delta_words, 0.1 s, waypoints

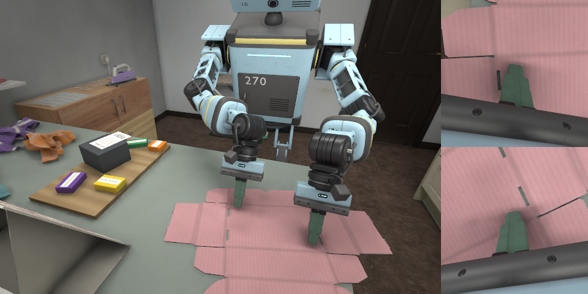R 47 437 463, -13 91 -40, -95 0 32, 0. L 211 437 345, -15 90 -41, -95 0 33, 0. Base. Camera 1305, 0 49 87, 100 1 0

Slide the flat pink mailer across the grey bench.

R left 9 down 8 away 54 tipaway 4 tipright 1 L left 14 down 9 away 46 tipaway 0 B500500500
